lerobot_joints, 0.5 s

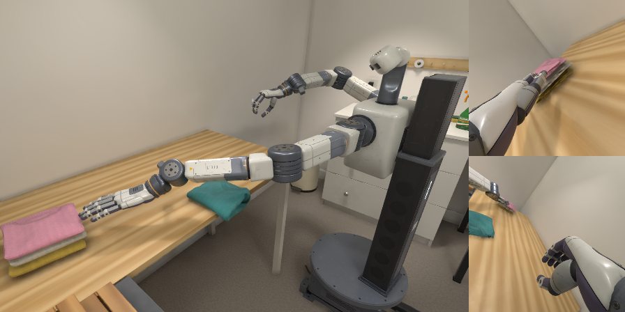R joints 112 5 -92 92 -106 30 -138, 482 261 987, 19 44 -88, 34 81 48, 27, tips 15 26 124, 21 67 125, 4 68 126, -12 68 122, -27 70 109. L joints 92 92 -102 47 52 -33 53, 356 967 807, 12 39 -91, -29 -87 -41, 28, tips 55 -104 74, 27 -143 97, 4 -150 105, -17 -145 97, -40 -122 86. Torso joints 483. Base. Camera -340 1115 1315, 69 -59 -42, -65 -76 1
{"right_j1.pos": 111.5, "right_j2.pos": 4.8, "right_j3.pos": -92.3, "right_j4.pos": 92.2, "right_j5.pos": -105.9, "right_j6.pos": 29.9, "right_j7.pos": -138.4, "right_grip.pos": 28, "right_thumb_x.pos": 15.0, "right_thumb_y.pos": 25.9, "right_thumb_z.pos": 123.9, "right_index_x.pos": 21.0, "right_index_y.pos": 67.3, "right_index_z.pos": 125.4, "right_middle_x.pos": 4.0, "right_middle_y.pos": 67.7, "right_middle_z.pos": 125.5, "right_ring_x.pos": -12.4, "right_ring_y.pos": 68.0, "right_ring_z.pos": 121.7, "right_little_x.pos": -27.2, "right_little_y.pos": 69.8, "right_little_z.pos": 109.2, "left_j1.pos": 92.4, "left_j2.pos": 91.8, "left_j3.pos": -102.1, "left_j4.pos": 46.6, "left_j5.pos": 51.7, "left_j6.pos": -32.9, "left_j7.pos": 53.1, "left_grip.pos": 29, "left_thumb_x.pos": 55.2, "left_thumb_y.pos": -104.0, "left_thumb_z.pos": 74.3, "left_index_x.pos": 26.6, "left_index_y.pos": -143.3, "left_index_z.pos": 96.7, "left_middle_x.pos": 4.5, "left_middle_y.pos": -150.3, "left_middle_z.pos": 105.0, "left_ring_x.pos": -17.4, "left_ring_y.pos": -145.1, "left_ring_z.pos": 97.0, "left_little_x.pos": -39.8, "left_little_y.pos": -122.4, "left_little_z.pos": 85.5, "t1.pos": 483.3, "forward.pos": 0.0, "left.pos": 0.0, "turn_left.pos": 0.0}

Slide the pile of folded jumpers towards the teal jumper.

{"right_j1.pos": 111.5, "right_j2.pos": 4.9, "right_j3.pos": -92.3, "right_j4.pos": 92.2, "right_j5.pos": -106.0, "right_j6.pos": 29.9, "right_j7.pos": -138.4, "right_grip.pos": 28, "right_thumb_x.pos": 15.2, "right_thumb_y.pos": 25.7, "right_thumb_z.pos": 124.1, "right_index_x.pos": 20.8, "right_index_y.pos": 67.7, "right_index_z.pos": 125.5, "right_middle_x.pos": 4.1, "right_middle_y.pos": 68.1, "right_middle_z.pos": 125.2, "right_ring_x.pos": -12.3, "right_ring_y.pos": 67.7, "right_ring_z.pos": 121.7, "right_little_x.pos": -27.7, "right_little_y.pos": 69.3, "right_little_z.pos": 109.0, "left_j1.pos": 91.6, "left_j2.pos": 93.2, "left_j3.pos": -102.2, "left_j4.pos": 52.2, "left_j5.pos": 46.9, "left_j6.pos": -35.2, "left_j7.pos": 59.5, "left_grip.pos": 31, "left_thumb_x.pos": 55.5, "left_thumb_y.pos": -103.9, "left_thumb_z.pos": 74.3, "left_index_x.pos": 26.7, "left_index_y.pos": -143.3, "left_index_z.pos": 96.6, "left_middle_x.pos": 4.9, "left_middle_y.pos": -153.2, "left_middle_z.pos": 102.2, "left_ring_x.pos": -17.3, "left_ring_y.pos": -144.8, "left_ring_z.pos": 97.2, "left_little_x.pos": -39.9, "left_little_y.pos": -122.4, "left_little_z.pos": 85.5, "t1.pos": 483.4, "forward.pos": 0.0, "left.pos": 0.0, "turn_left.pos": 0.0}
